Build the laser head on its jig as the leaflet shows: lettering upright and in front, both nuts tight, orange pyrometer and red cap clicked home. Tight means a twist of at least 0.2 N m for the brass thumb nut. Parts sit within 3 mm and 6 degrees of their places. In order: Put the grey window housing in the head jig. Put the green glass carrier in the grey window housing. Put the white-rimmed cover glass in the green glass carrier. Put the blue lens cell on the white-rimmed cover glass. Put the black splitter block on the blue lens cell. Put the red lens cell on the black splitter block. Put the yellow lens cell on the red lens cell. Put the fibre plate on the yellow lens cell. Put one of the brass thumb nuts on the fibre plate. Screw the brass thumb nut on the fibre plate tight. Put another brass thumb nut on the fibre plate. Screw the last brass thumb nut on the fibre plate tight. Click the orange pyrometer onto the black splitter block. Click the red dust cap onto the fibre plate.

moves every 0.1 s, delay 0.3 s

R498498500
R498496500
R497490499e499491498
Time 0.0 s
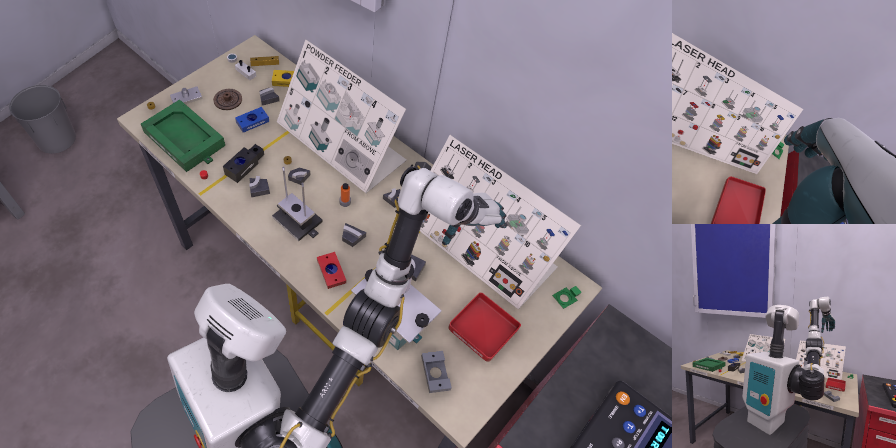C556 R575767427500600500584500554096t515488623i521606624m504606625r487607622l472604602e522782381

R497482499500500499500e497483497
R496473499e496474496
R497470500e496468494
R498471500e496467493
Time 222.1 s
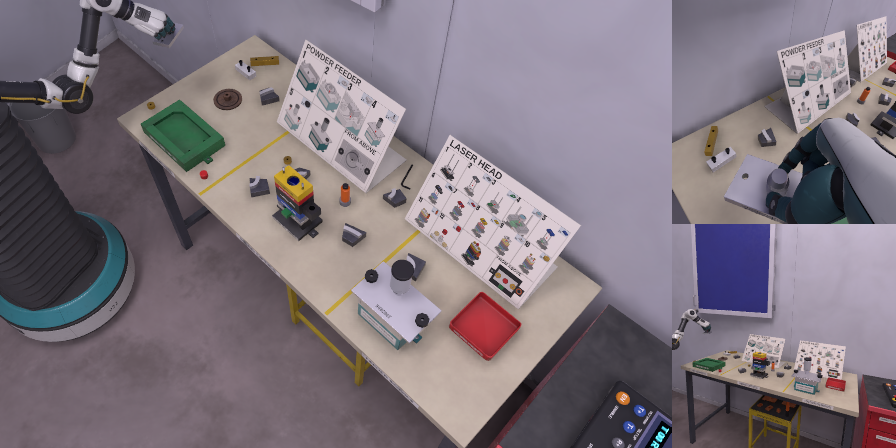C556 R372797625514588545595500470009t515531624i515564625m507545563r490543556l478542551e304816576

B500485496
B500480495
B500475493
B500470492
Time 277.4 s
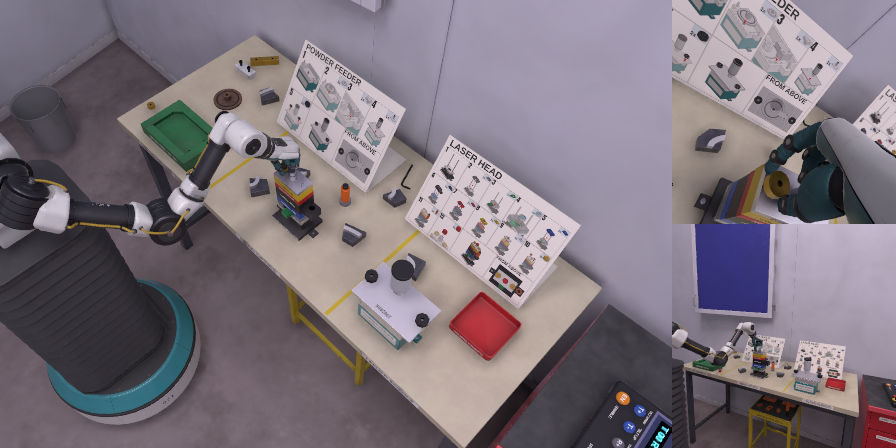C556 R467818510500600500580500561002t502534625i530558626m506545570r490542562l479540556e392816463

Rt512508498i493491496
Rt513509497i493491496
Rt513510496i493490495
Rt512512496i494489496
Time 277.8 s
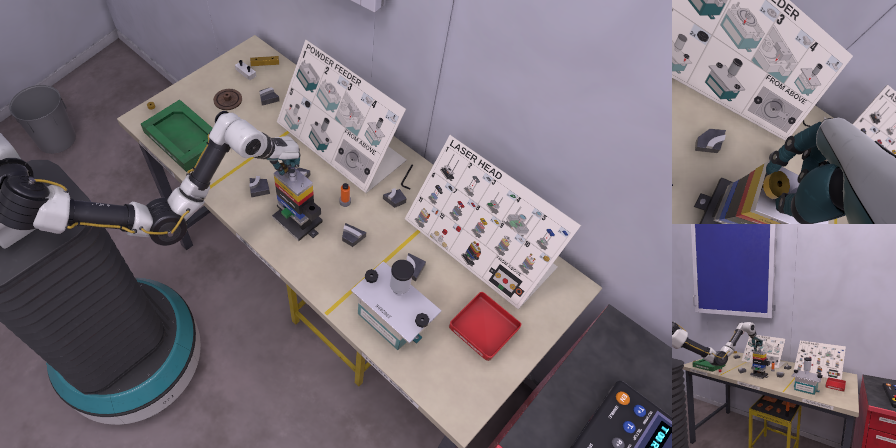C556 R467818510500600500580500561005t504532625i527559626m506545570r490542562l479540556e392816463

Rt511513496
Rt509514496i498487496
Rt504500500i498501500
Rt503496500i499504500
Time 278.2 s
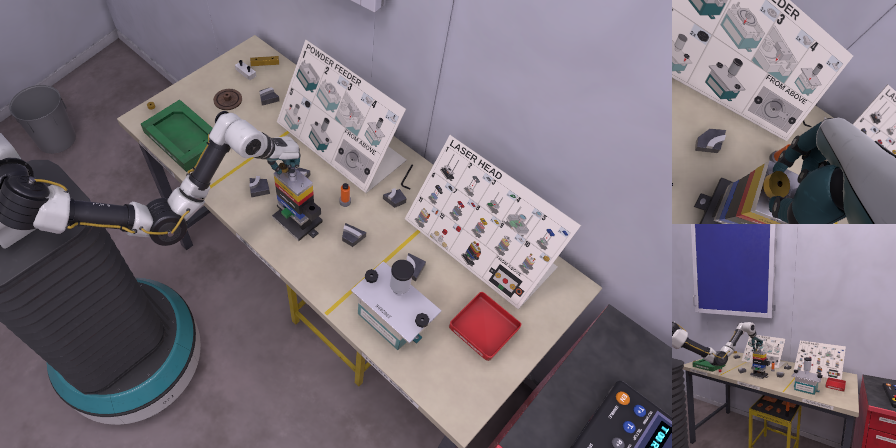C556 R467818510500600500580500561011t513528625i518563626m506545570r490542562l479540556e392817463

Rt501496500i499504500
R498498501t496498499i504502499
Rt488501499i510499499
Rt484506500i515495500
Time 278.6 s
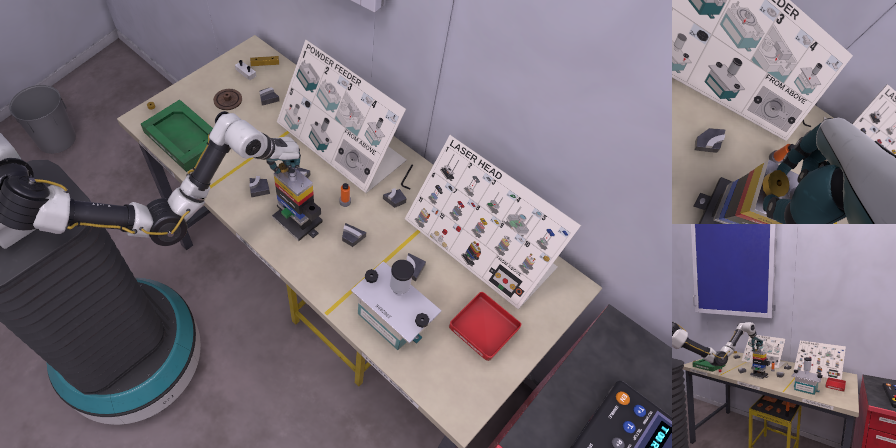C556 R467818510500600500580500561015t517525625i515566626m506545570r490542562l479540556e392816463

Rt485507500i513493500
Rt495509500i506492500
Rt504511499i497489498
Rt510513499i493487497
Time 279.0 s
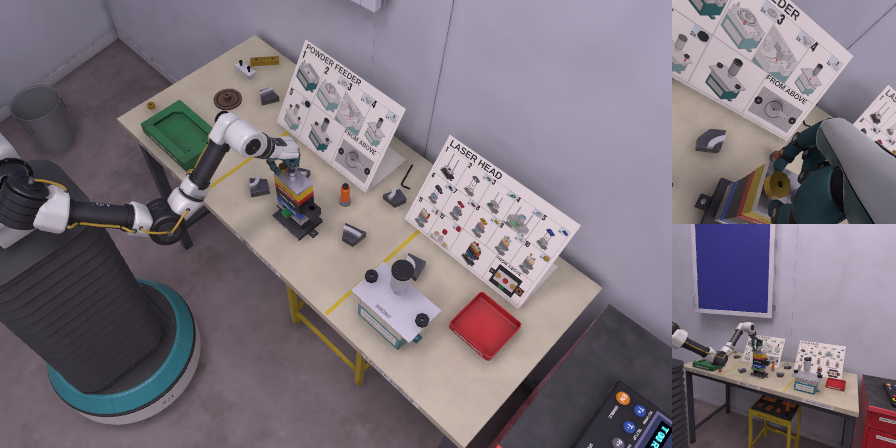C556 R467818510500600500580500561013t504527625i527565626m506545570r490542562l479540556e392816463

Rt511509499
Rt511508499i494490497
Rt511508498
Rt512509498i493490496
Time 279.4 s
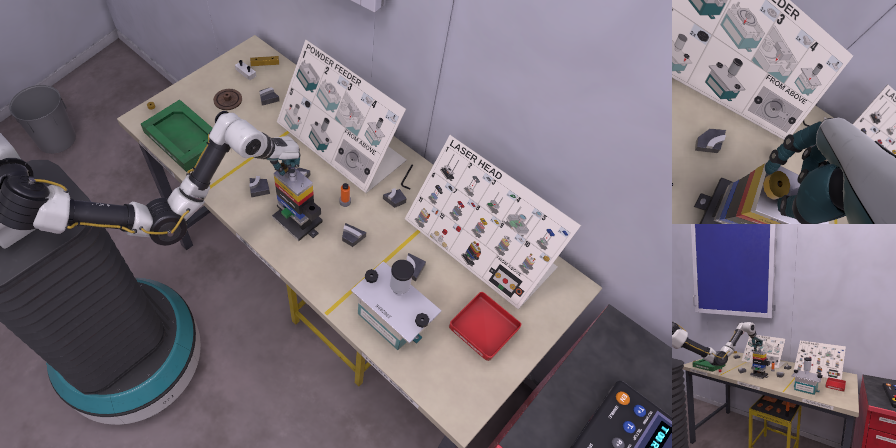C556 R467818510500600500580500561003t502533624i529558626m506545570r490542562l479540556e392816463

Rt512509497i492490495
Rt513511497i492490495
Rt512512496i493489495
Rt511513496i495488496
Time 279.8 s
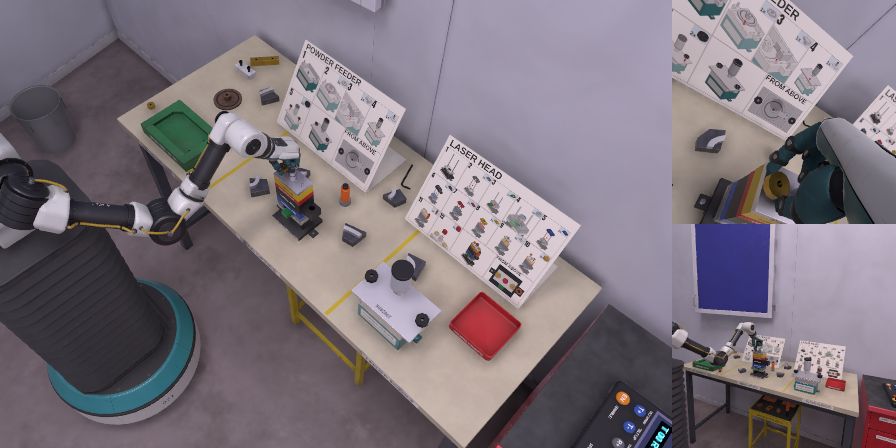C556 R467818510500600500580500561006t504531624i527559626m506545570r490542562l479540556e392816463

hold
Rt504500500i498500500
Rt501497500i499503500
Rt501495500i499504500
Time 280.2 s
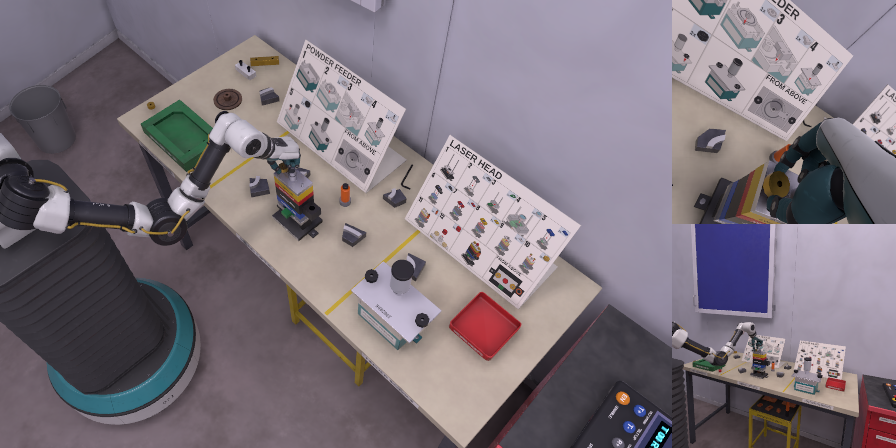C556 R467818510500600500580500561011t515528625i516563626m506545570r490542562l479540556e392817463

Rt498497499i502503499
Rt491499500i508501500
Rt485504500i514497500
Rt484507500i515493500
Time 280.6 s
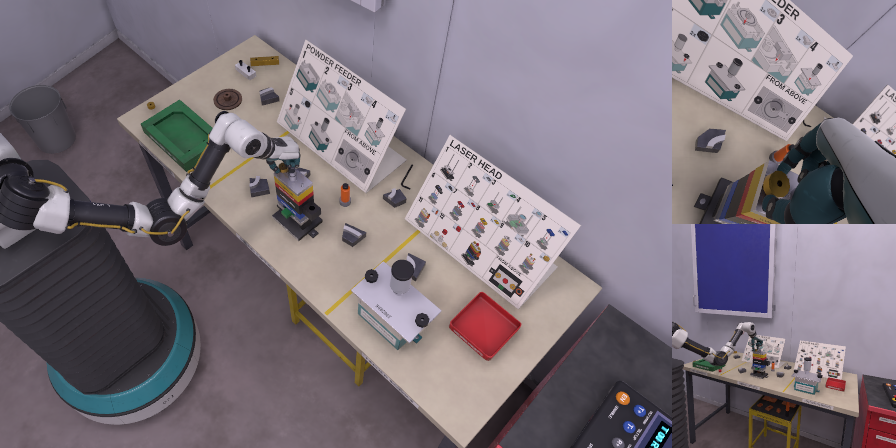C556 R467818510500600500580500561016t517525625i515566626m506545570r490542562l479540556e392816463

Rt491509499i509492499
Rt500510499i500490498
Rt508512499i494488497
Rt510512499i493487497
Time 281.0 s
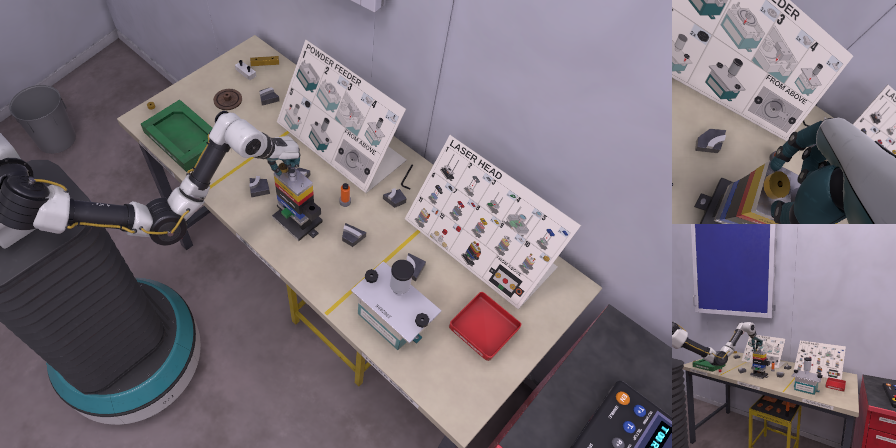C556 R467818510500600500580500561010t502528625i530563626m506545570r490542562l479540556e392816463

Rt510507500i494491498
Rt511507499i494492497
Rt511507498i493492496
Rt512508498i493491496
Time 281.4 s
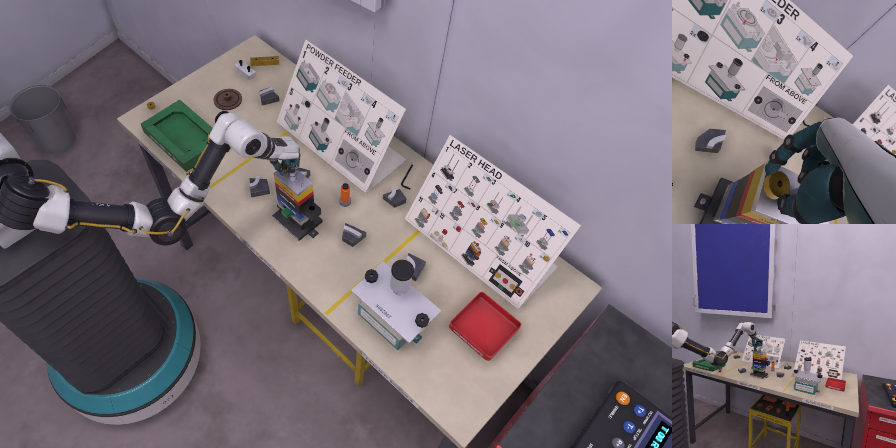C556 R467818510500600500580500560001t502534624i529557625m506545570r490542562l479540556e392816463

Rt512509497i493491496
Rt513511497i494490496
Rt512512496i495489496
Rt510513496i496488496
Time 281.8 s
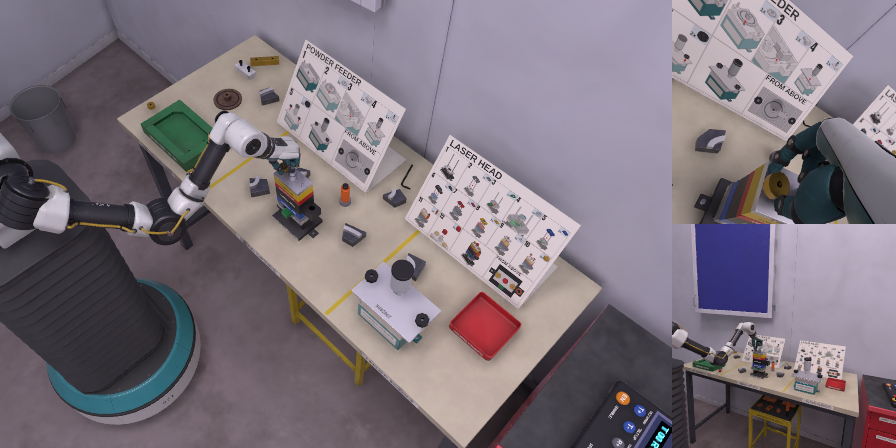C556 R467818510500600500580500561006t506531625i525560626m506545570r490542562l479540556e392816463

Rt508514496
Rt504499500i498502500
Rt502496499i499505500
Rt500496500i500505500
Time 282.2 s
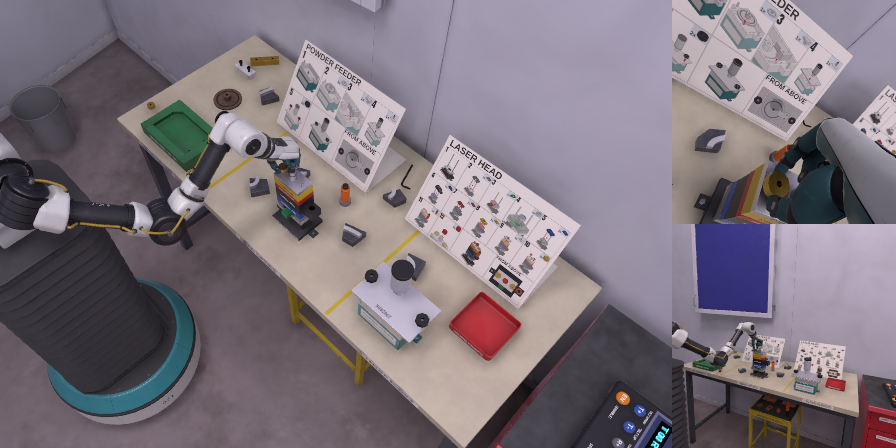C556 R467818510500600500580500561010t514528625i517563626m506545570r490542562l479540556e392816463

Rt493497500i505502500
Rt487501500i512498500
Rt483506500i515494500
Rt488509499i512492499
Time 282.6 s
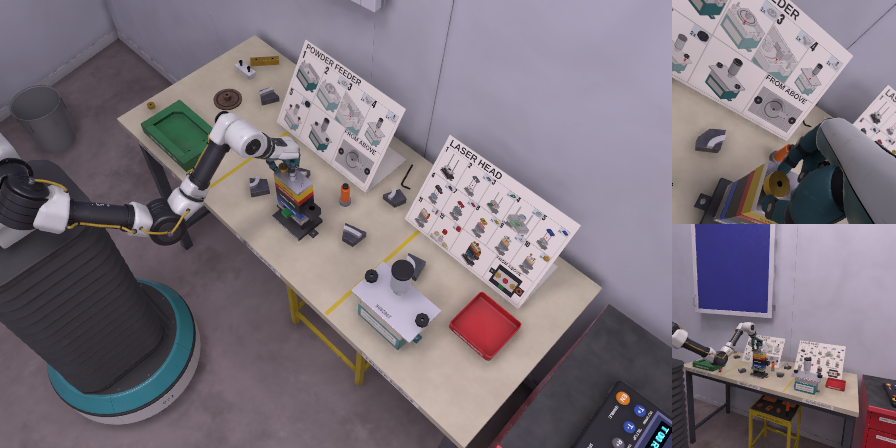C556 R467818510500600500580500561015t518525624i515567626m506545570r490542562l479540556e392817463

Rt497510500i504491499
Rt506512499i496489498
Rt510513499i493487497
Rt511508499i493490497
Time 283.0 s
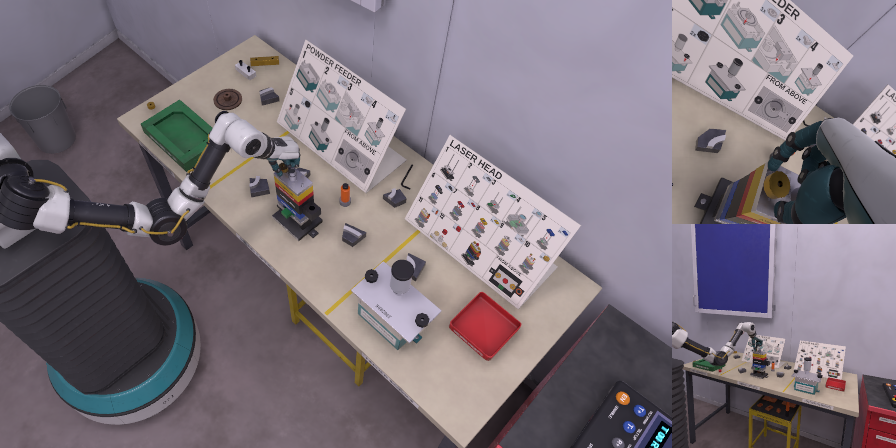C556 R467818510500600500580500561010t501528625i530562626m506545570r490542562l479540556e392816463

hold
Rt511508498i493491496
Rt512508498
Rt513509497i493491495
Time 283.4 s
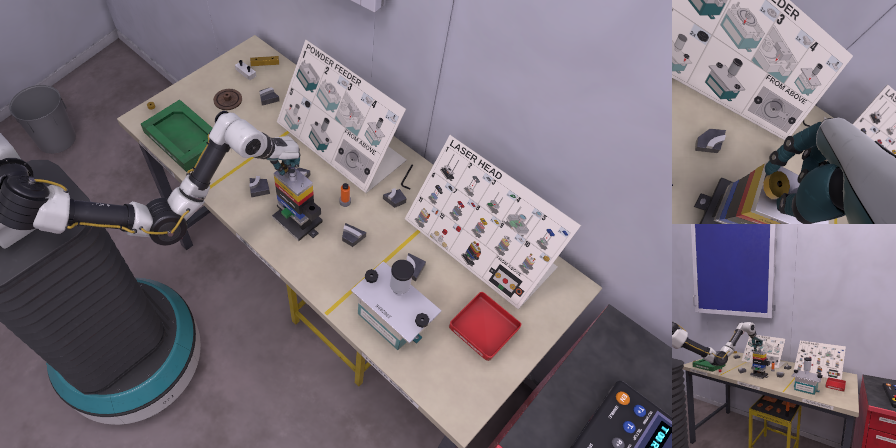C556 R467818510500600500580500560003t503533625i529558626m506545570r490542562l479540556e392816463

Rt513510497i493490496
Rt512512496i493489495
Rt511513496i495488496
Rt510514496
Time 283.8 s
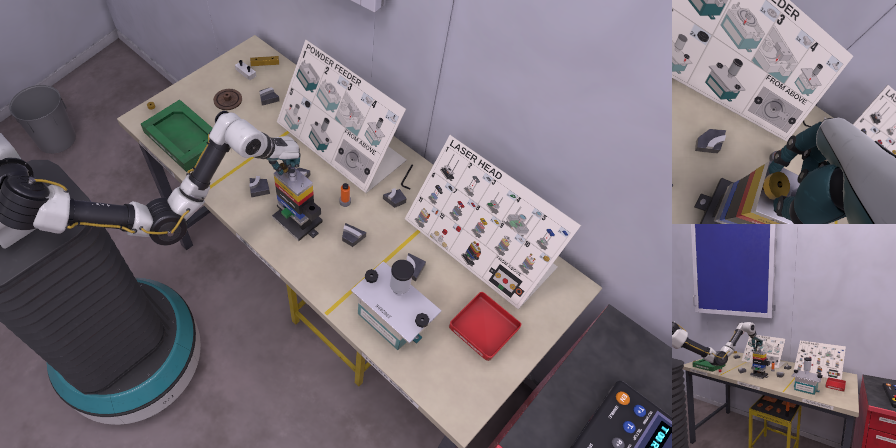C556 R467818510500600500580500561008t507530625i524561626m506545570r490542562l479540556e392816463

Rt505500500i498500500
Rt503497500i499503500
Rt501496500i499504500
Rt497498499i503503499
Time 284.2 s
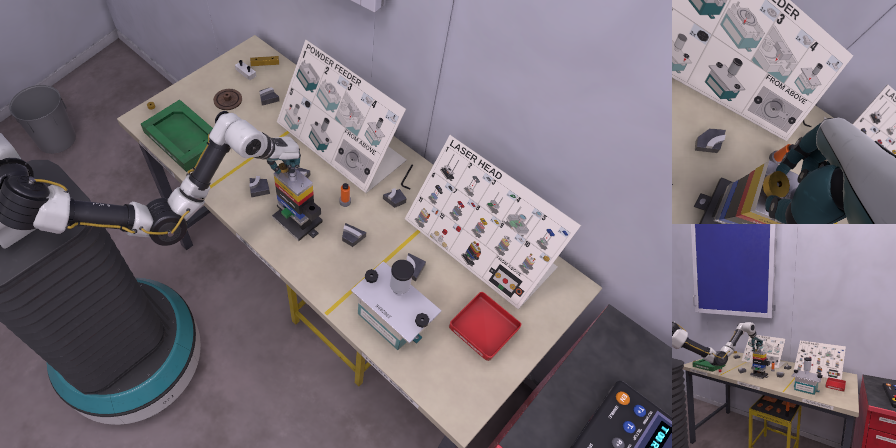C556 R467818510500600500580500560012t516527625i515564626m506545570r490542562l479540556e392817463

Rt490500499i510500499
Rt484505500i514496500
Rt485507500i514493500
Rt493509500i507492500
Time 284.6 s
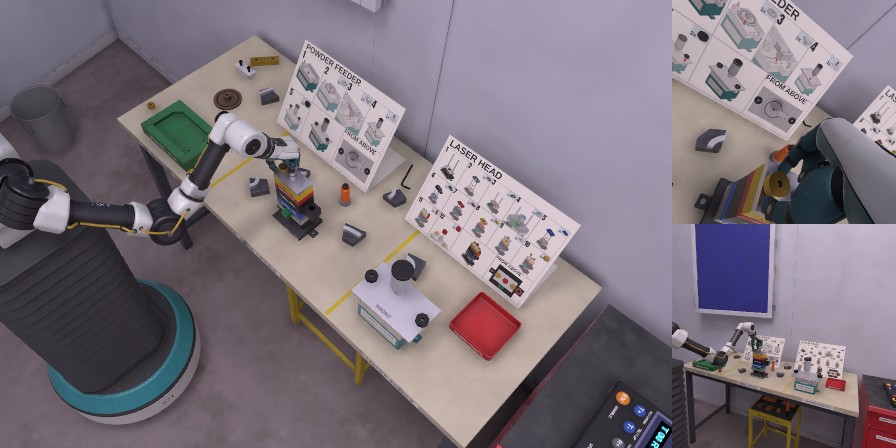C556 R467818510500600500580500561017t516524624i516567625m506545570r490542562l479540556e392816463

Rt502511499i499489498
Rt509513499i493487497
Rt511509499
Rt511508499i494491497
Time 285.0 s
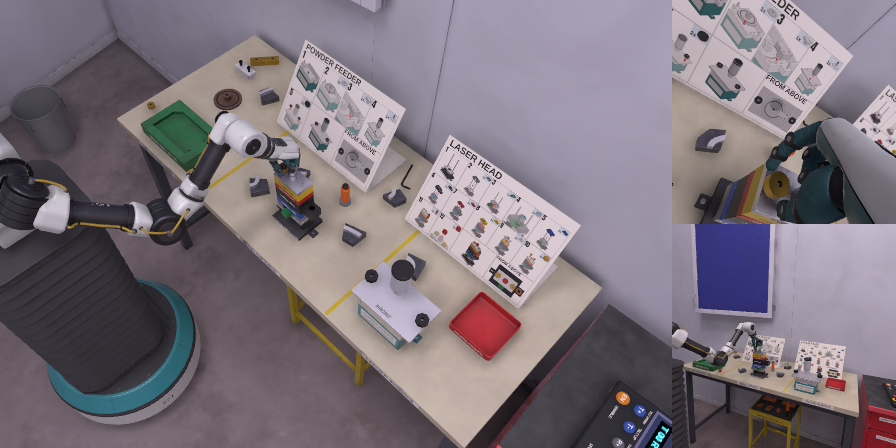C556 R467818510500600500580500561008t500530624i531561626m506545570r490542562l479540556e392816463

Rt511508499i494491497
Rt511508498i493491496
Rt511509497
Rt512510496i493490495
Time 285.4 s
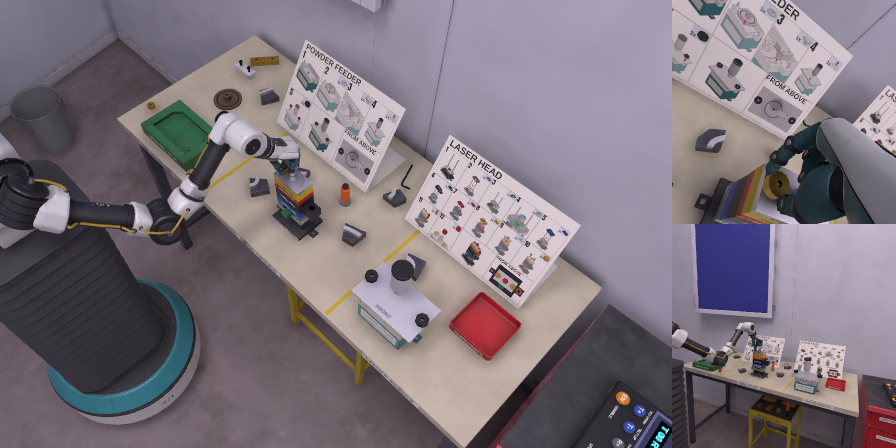C556 R467818510500600500580500561003t503533625i529558626m506545570r490542562l479540556e392816463

Rt512512496i494489495
Ri494488496
Rt509514496
Rt504500500i497500500
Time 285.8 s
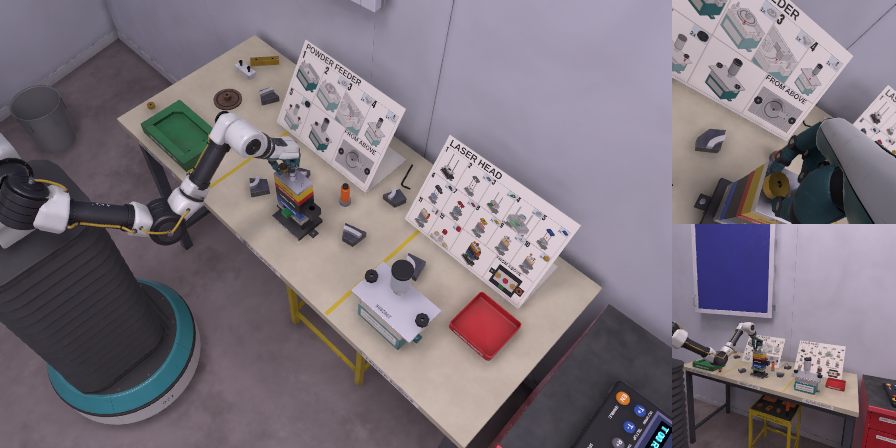C556 R467818510500600500580500561008t508530624i523562626m506545570r490542562l479540556e392816463

Rt503498500i499502500
Rt501495500i499504500
Rt499496499i501503499
Rt492498500i507502500
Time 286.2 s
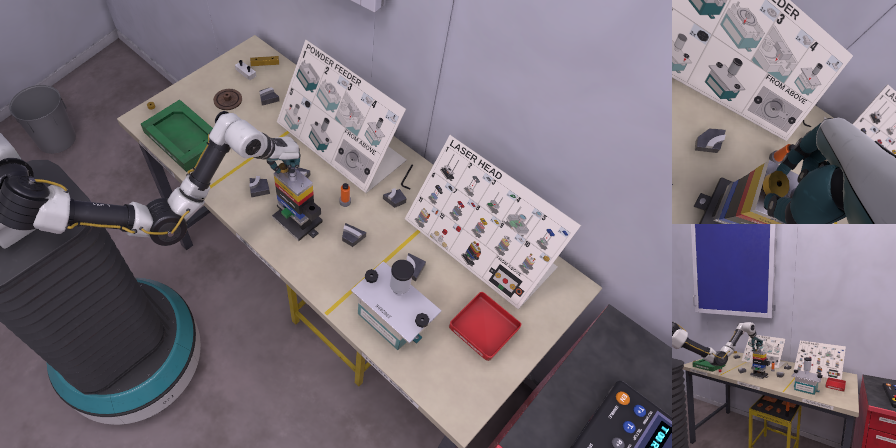C556 R467818510500600500580500561011t516528625i515564626m506545570r490542562l479540556e392817463

Rt486503500i513498500
Rt484507500i515494500
Rt489509500i510492500
Rt499510499i502491499
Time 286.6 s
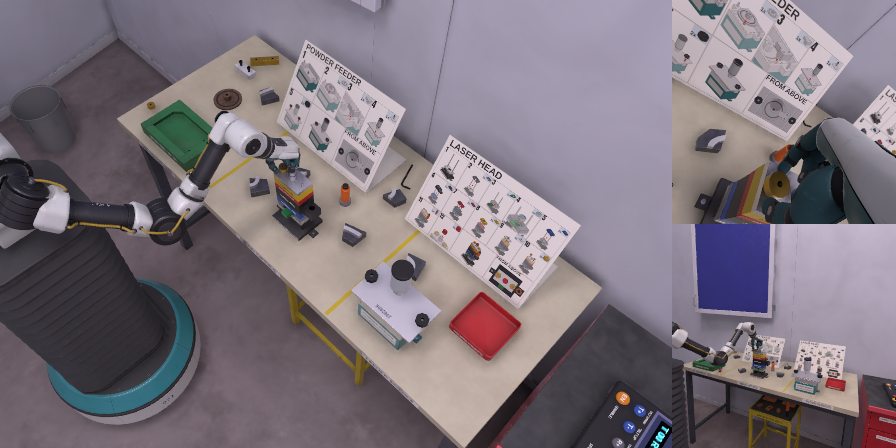C556 R467818510500600500580500561017t513524624i519567626m506545570r490542562l479540556e392816463

Rt507512499i495488498
Rt510513498i492487496
Rt511507499i494491497
hold
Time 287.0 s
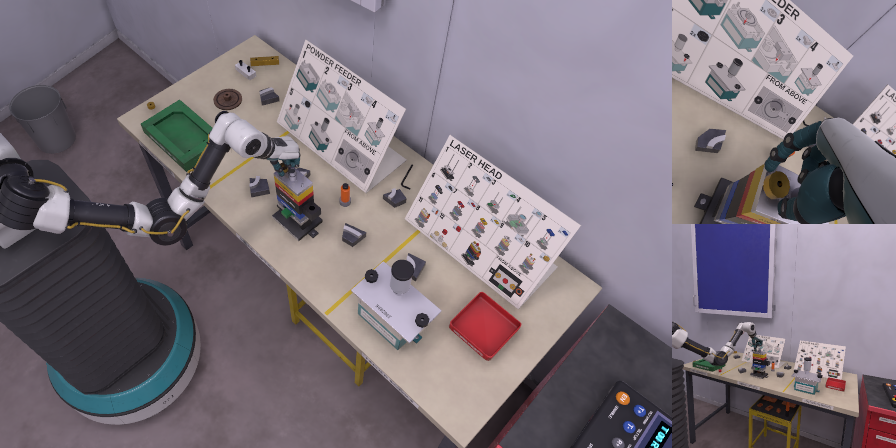C556 R467818510500600500580500561003t501533624i530558625m506545570r490542562l479540556e392816463

Rt511507498i494491496
Rt512508498i494491496
Rt512509497i493491495
Rt512510497i493490496
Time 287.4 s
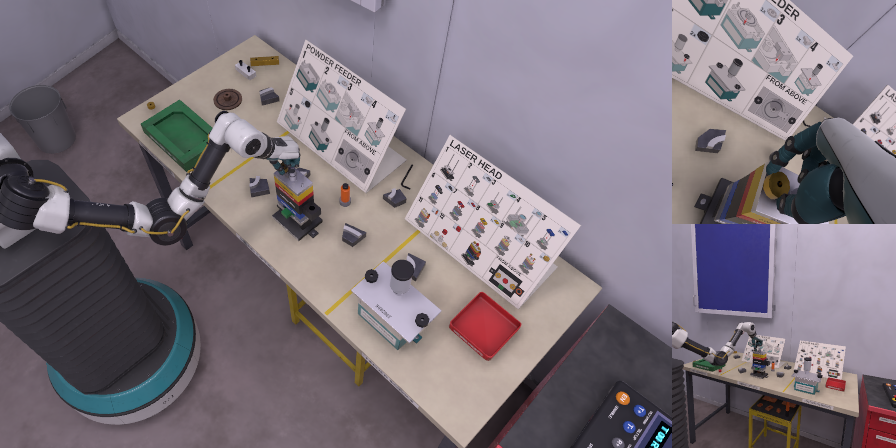C556 R467818510500600500580500561003t504533624i528558626m506545570r490542562l479540556e392816463

Rt512511496i494489496
Rt511513496i495488496
hold
Rt504499500i498501500
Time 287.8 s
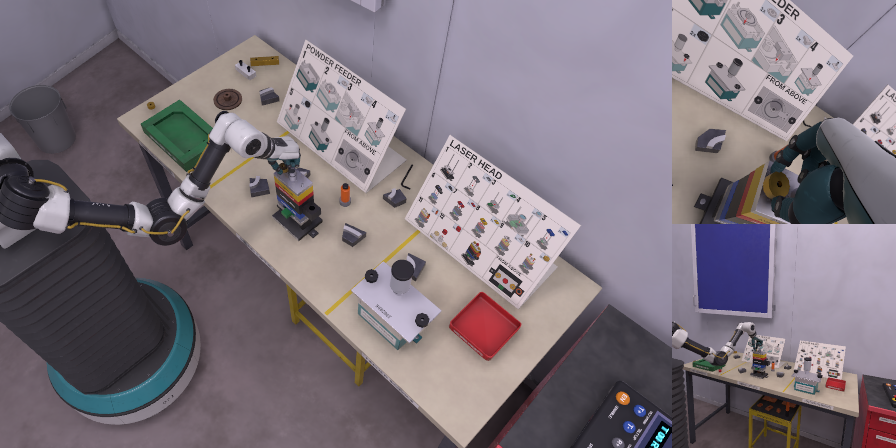C556 R467818510500600500580500561008t509530624i522562626m506545570r490542562l479540556e392816463

Rt502496500i499504500
Ri500505500
Rt495497500i504503500
Rt488501500i511500500
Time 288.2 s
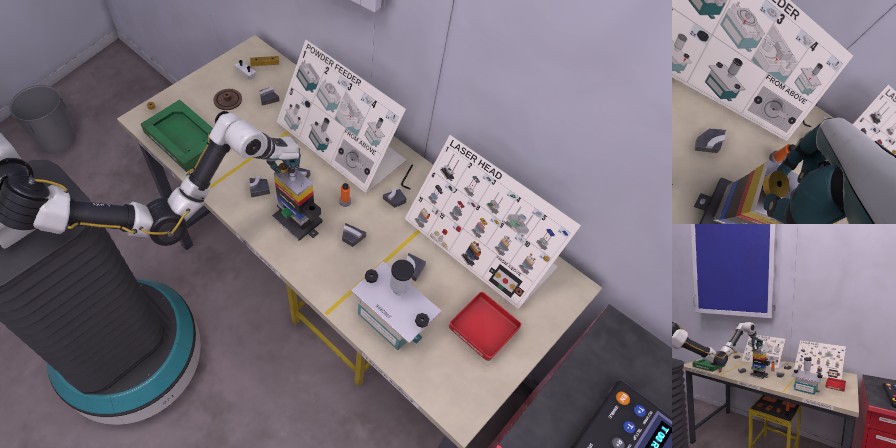C556 R467818510500600500580500561012t517527625i515564626m506545570r490542562l479540556e392817463

Rt484505500i515495500
Rt486508500i513493500
Rt495509499i505491499
Rt504511499i497489498
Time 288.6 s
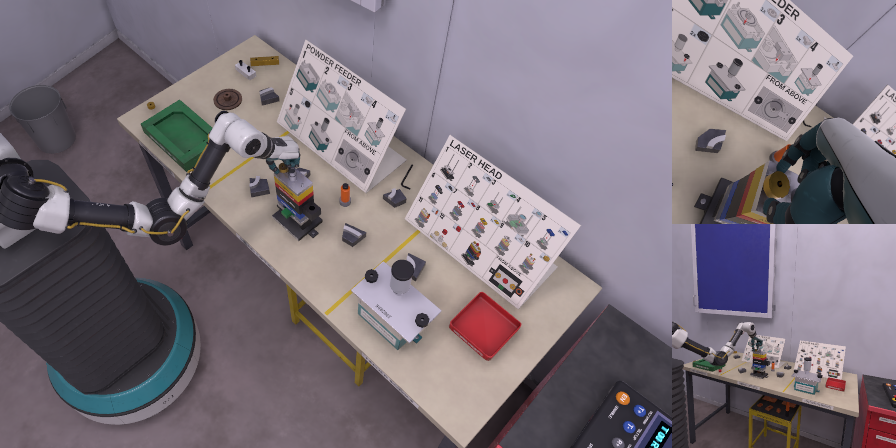C556 R467818510500600500580500561016t510525625i522567626m506545570r490542562l479540556e392816463

Rt510513498i493487496
Rt511508499
Ri494491497
Rt511508499
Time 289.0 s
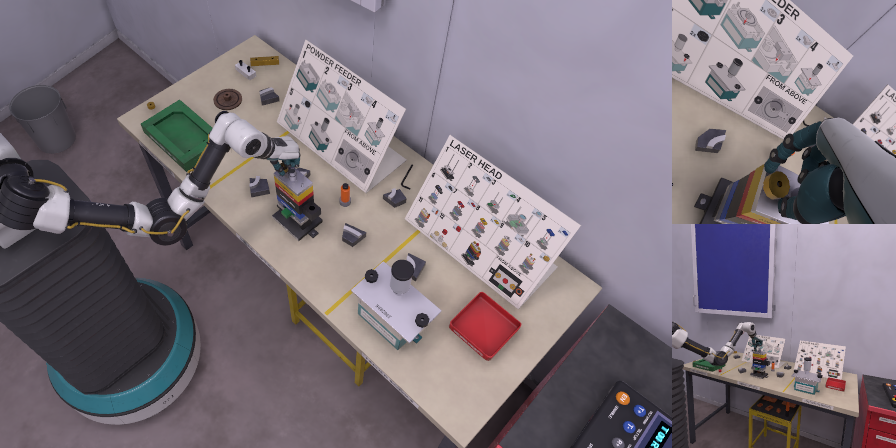C556 R467818510500600500580500561003t501533624i530558625m506545570r490542562l479540556e392816463

Rt511508498i493491496
Rt512509498i493491496
Rt513510497i493490496
Rt513511497i493489496
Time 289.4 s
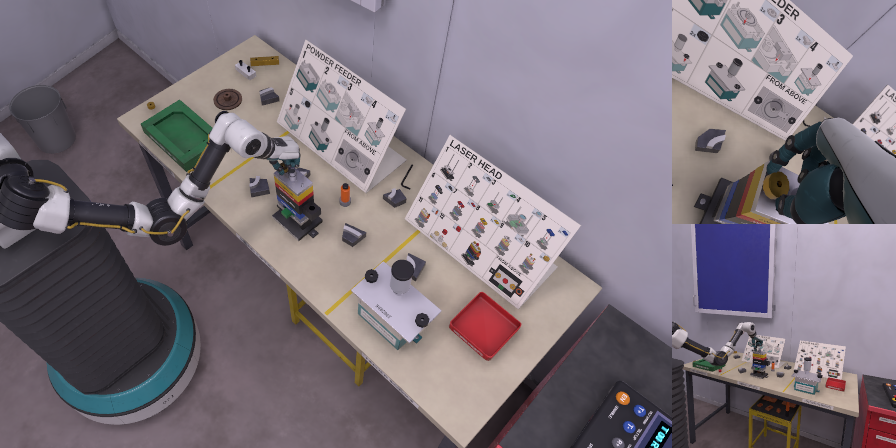C556 R467818510500600500580500561005t504532624i527560626m506545570r490542562l479540556e392816463

Rt512513496
Rt511514496i497487496
Rt506501499i498500499
Rt504498499i498503499
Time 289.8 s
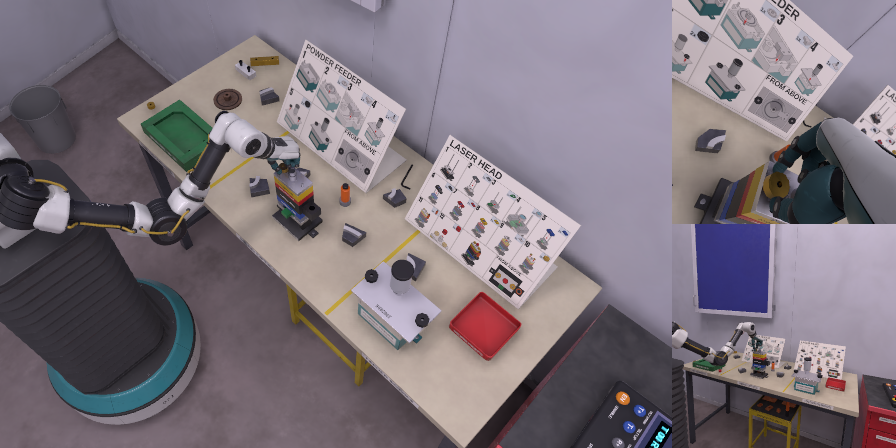C556 R467818510500600500580500561011t512528625i518563626m506545570r490542562l479540556e392816463

Rt503496499i499504499
Rt499497500i502503500
Rt491499500i508500500
Rt484504500i513496500
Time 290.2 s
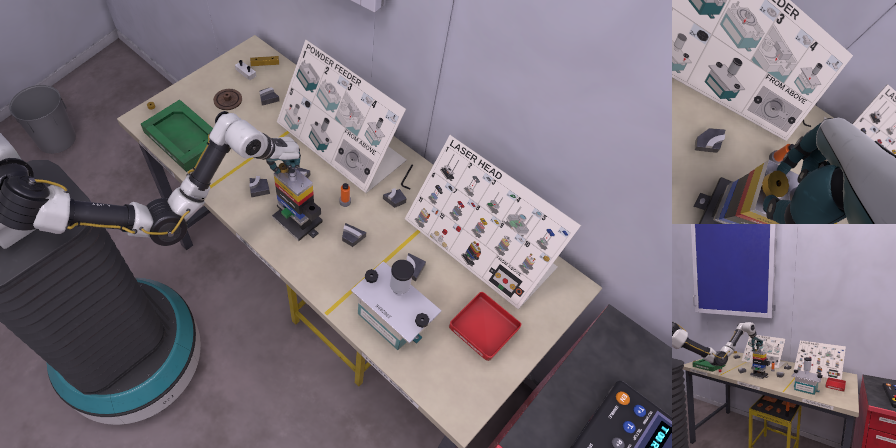C556 R467818510500600500580500561014t517526624i515566625m506545570r490542562l479540556e392816463

Rt484508500i514493500
Rt491509500i509492500
Rt501510500i501490499
Rt508512499i494488497
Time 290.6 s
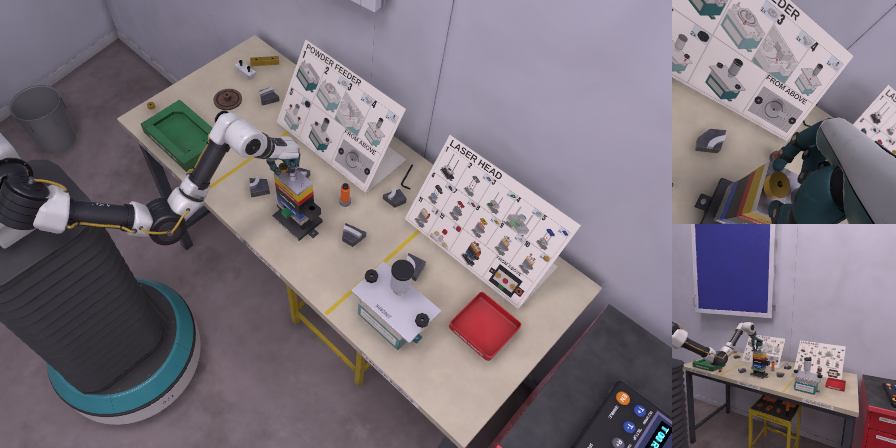C556 R467818510500600500580500561012t503527624i528564626m506545570r490542562l479540556e392816463

Rt510512498i492487496
Rt511508499i494491497
Rt511508499i494491497
Rt512508498i494491496
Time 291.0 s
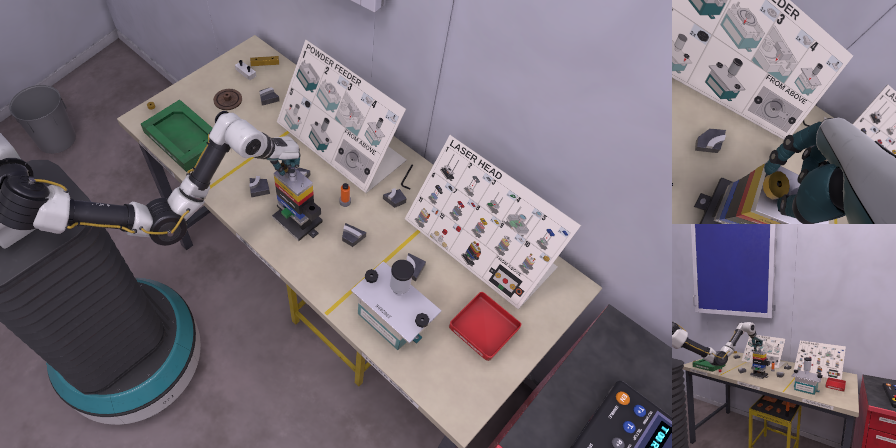C556 R467818510500600500580500561002t502534624i529558626m506545570r490542562l479540556e392816463

Rt512509498i493491496
Rt512510497i493490496
Rt512511496i493489495
Rt511512496i494488496
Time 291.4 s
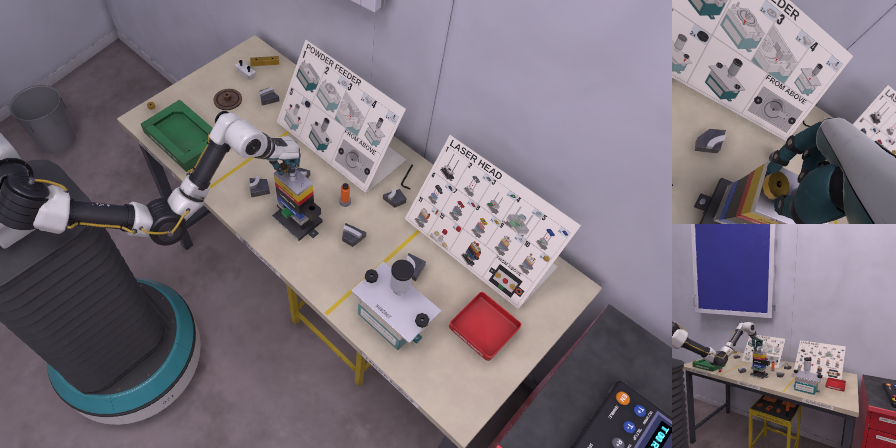C556 R467818510500600500580500561006t505531625i526560626m506545570r490542562l479540556e392816463

Rt510513496
hold
Rt503499500i499502500
Rt502496500i499505500
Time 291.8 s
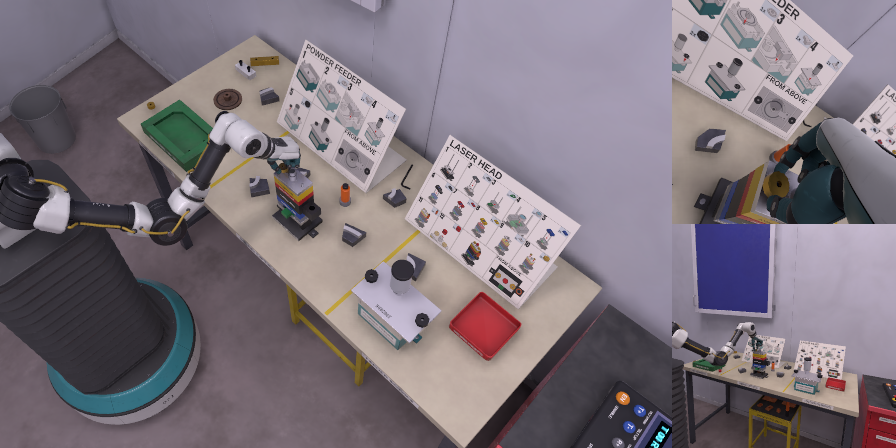C556 R467818510500600500580500561010t514528625i517563626m506545570r490542562l479540556e392816463

Rt500496499
Rt494497499i505502499
Rt487501500i512498500
Rt483506500i515494500
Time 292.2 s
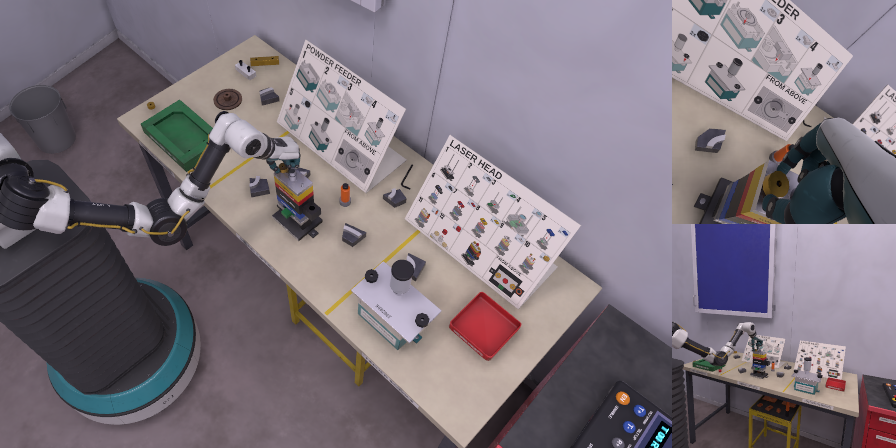C556 R467818510500600500580500561015t518525625i515567626m506545570r490542562l479540556e392817463

Rt487508500i511493500
Rt496510500i503491499
Rt506512499i496489497
Rt510513498i493487496
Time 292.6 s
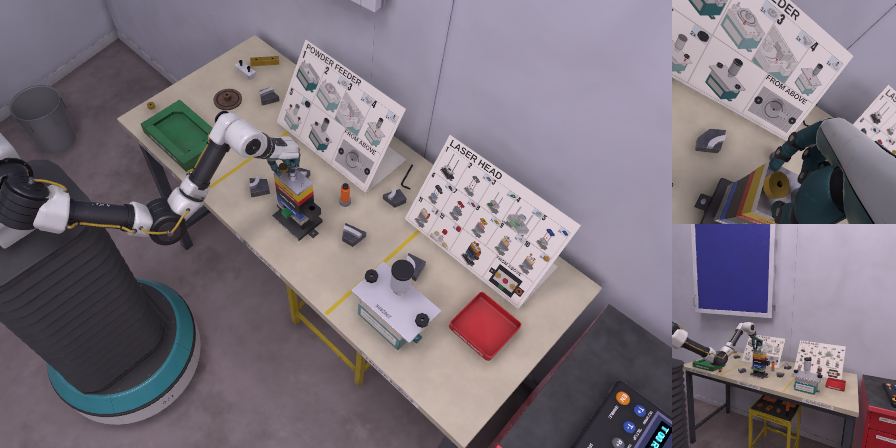C556 R467818510500600500580500561012t503527624i529564626m506545570r490542562l479540556e392816463

Rt511507499i494491497
hold
Rt511507499i494491497
Rt512508498i494491496
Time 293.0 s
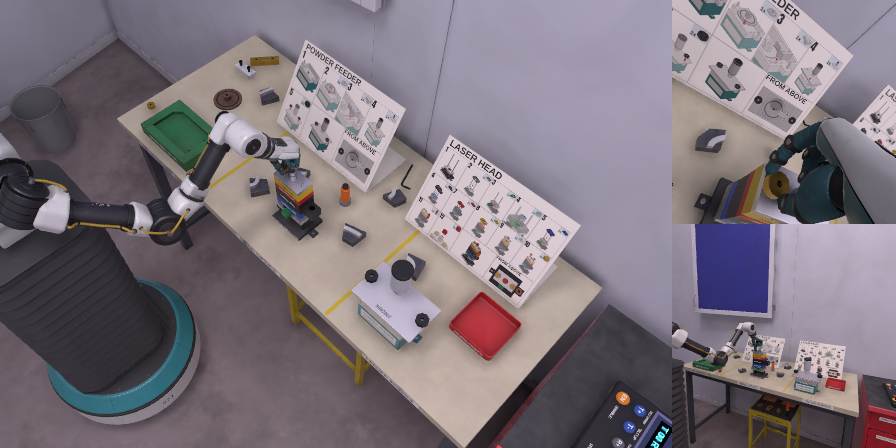C556 R467818510500600500580500561001t502535624i529558625m506545570r490542562l479540556e392816463

Rt512508497i493491496
Rt513509497i493490496
Rt513511497i494490496
Rt512512496i495489496
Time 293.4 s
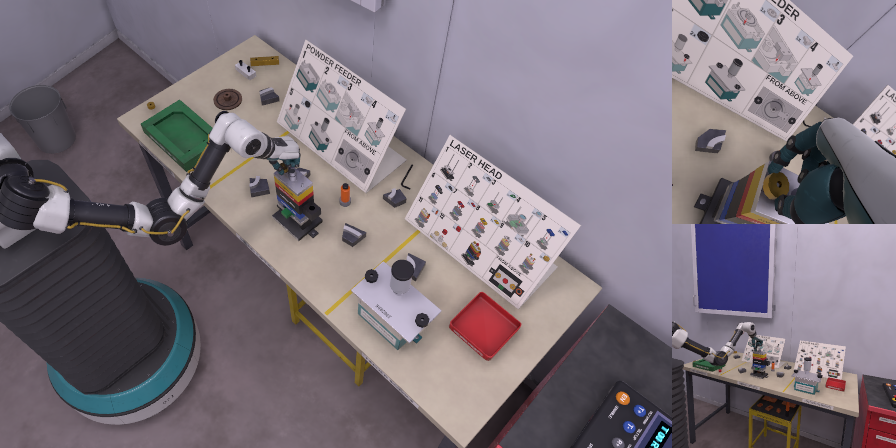C556 R467818510500600500580500561005t505532624i525560626m506545570r490542562l479540556e392816463

hold
Rt506499500i497501500
R498498500t505497500i499504500
Rt504496500i499505500
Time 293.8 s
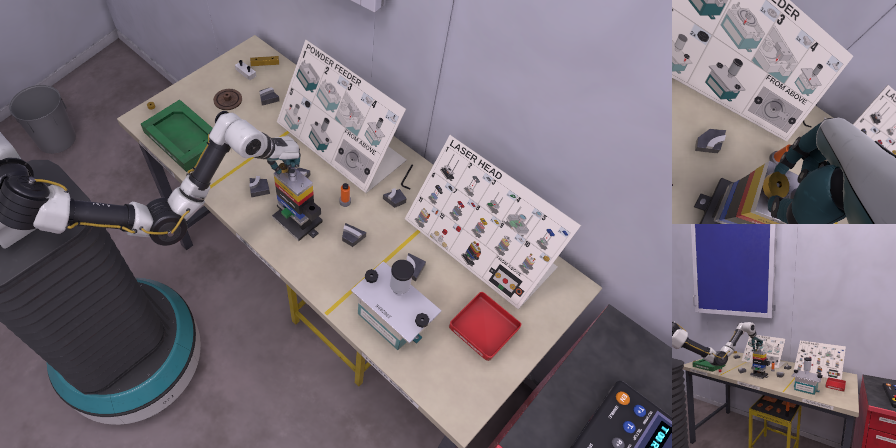C556 R467818510500600500579500561010t513528624i516563626m506545570r490542562l479540556e392817463

Rt498497500i503503500
Rt489500500i509500500
Rt484504500i514496500
Rt485507500i514493500
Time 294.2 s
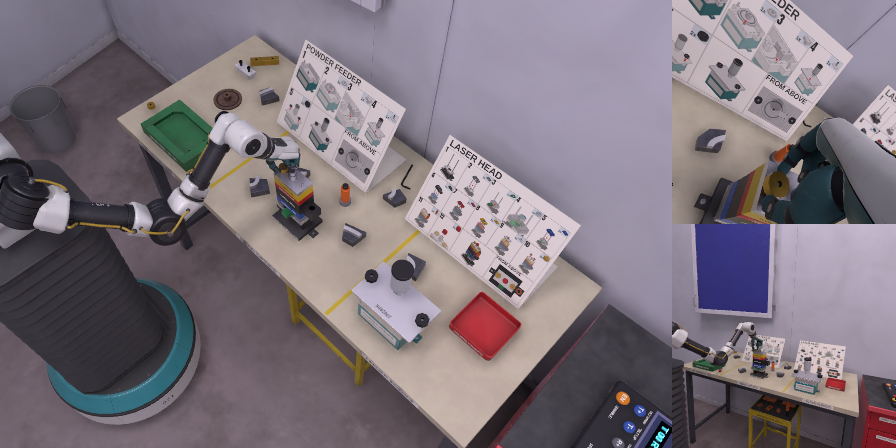C556 R467818510500600500580500561016t517525624i516567626m506545570r490542562l479540556e392817463

Rt493509499i507492499
Rt502511499i499490498
Rt509513499i493487497
Rt511508500
